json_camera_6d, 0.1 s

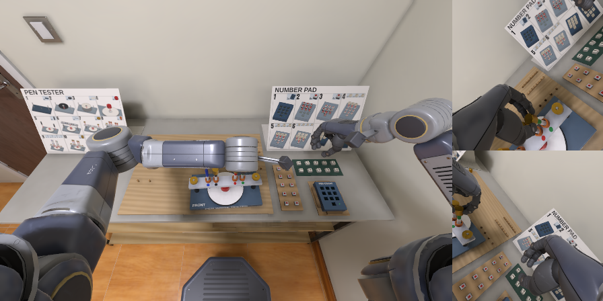R 293 -3 530, 0 62 78, -38 -73 57, 18, tips 15 30 124, 24 64 125, 6 63 126, -10 41 66, -22 39 59. L 61 55 581, -4 63 78, -19 76 -62, 14, tips 15 -30 124, 24 -59 125, 6 -60 125, -10 -43 56, -22 -42 51. Base. Head 0 52. Camera 676, 0 -62 -79
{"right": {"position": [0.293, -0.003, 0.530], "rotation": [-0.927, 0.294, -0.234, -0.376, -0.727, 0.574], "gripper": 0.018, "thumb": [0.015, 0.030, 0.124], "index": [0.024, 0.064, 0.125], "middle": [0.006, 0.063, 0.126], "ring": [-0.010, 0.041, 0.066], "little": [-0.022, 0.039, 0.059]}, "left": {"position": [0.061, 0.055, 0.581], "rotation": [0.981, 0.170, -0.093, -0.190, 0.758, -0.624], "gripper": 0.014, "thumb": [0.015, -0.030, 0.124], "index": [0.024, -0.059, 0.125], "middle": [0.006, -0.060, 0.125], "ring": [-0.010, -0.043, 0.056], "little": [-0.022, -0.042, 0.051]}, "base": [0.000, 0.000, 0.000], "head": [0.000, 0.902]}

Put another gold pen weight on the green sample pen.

{"right": {"position": [0.293, -0.003, 0.531], "rotation": [-0.927, 0.294, -0.233, -0.376, -0.727, 0.575], "gripper": 0.018, "thumb": [0.015, 0.030, 0.124], "index": [0.024, 0.064, 0.125], "middle": [0.006, 0.062, 0.126], "ring": [-0.010, 0.041, 0.065], "little": [-0.021, 0.039, 0.059]}, "left": {"position": [0.062, 0.056, 0.582], "rotation": [0.981, 0.170, -0.093, -0.190, 0.758, -0.624], "gripper": 0.000, "thumb": [0.015, -0.041, 0.121], "index": [0.022, -0.054, 0.123], "middle": [0.006, -0.054, 0.123], "ring": [-0.010, -0.043, 0.055], "little": [-0.022, -0.042, 0.051]}, "base": [0.000, 0.000, 0.000], "head": [0.001, 0.903]}
